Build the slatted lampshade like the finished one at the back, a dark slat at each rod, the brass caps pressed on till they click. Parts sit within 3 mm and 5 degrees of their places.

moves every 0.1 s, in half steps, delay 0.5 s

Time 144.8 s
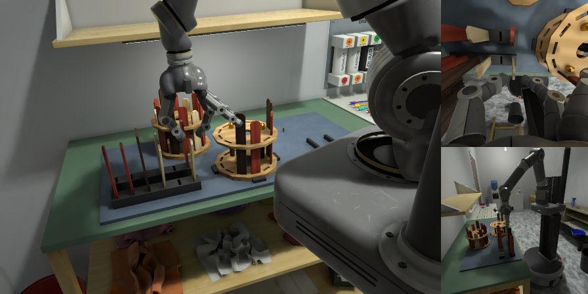C527 R474583437502600501595497530026t500474676i530625657m500523678r470623658e514450372

R502508500t500505500m500494500
R502504500t500505500m500494500
R500502500t500505500m500494500
R500498500t500501500m500498499
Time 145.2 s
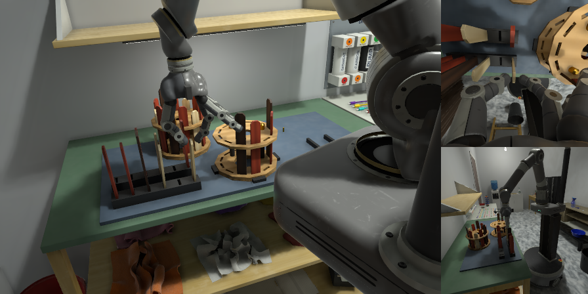C527 R474587437502600501595497530014t500480676i530625657m500518678r470623658e512452374

R500486500t500505498i500497502m500491496r500499500
R500470500t500510495i500493506m500483491r500496503
R502442502500498500500t500513493i500493506m500479489r500493506
R504418504500494500500i500492506m500480490r500493505
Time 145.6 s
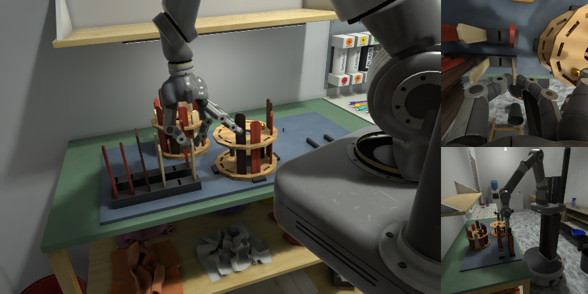C527 R474589437502600501595497530003t500485676i530625657m500512679r470623658e511453374

R516408516500480498500t500513494i500492506m500479490r500494504
R532410532500468498500t500512495i500492506r500495504
R546422550498462498500i500492505r500492505
R559438561498460498500i500492505
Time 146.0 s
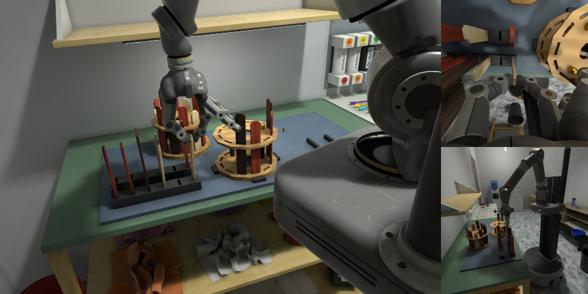C527 R474584437502600501595497530001t500487676i530621660m500511678r470617663e513451373

R564452570500460498500i500492505r500495503
R568460572500462498500i500492505r500496502
R570468575500464498500i500492504r500496502
R569476577502464498500
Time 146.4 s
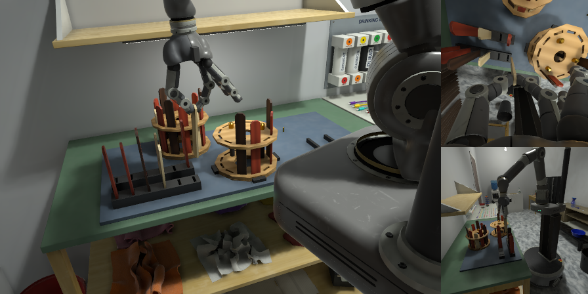C527 R479564442502600502588497547000t500487675i530611667m500510678r470610668e523445370

R571486577502462498500r500496502
R569494577502460498500i500497501r500496502
R564504574504456498500
R556516567504454498500
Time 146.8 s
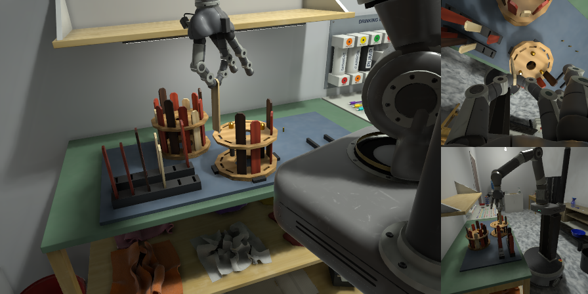C527 R494554458503600503570496571000t500487675i530602673m500510678r470603673e530443374

R537526545504464500500r500498501
R516532522502476500500
R503524506
R500514500
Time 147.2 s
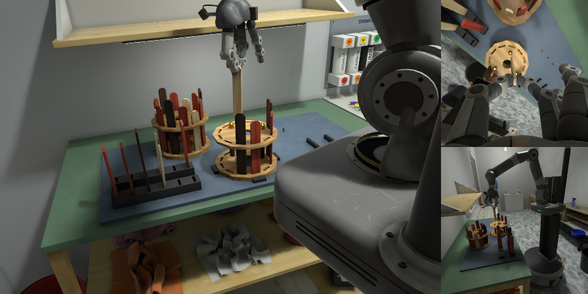C527 R509551475503600505545494589000t500487675i530596676m500510678r470599675e533445382

R500508498502500500500
hold
R500502500
hold
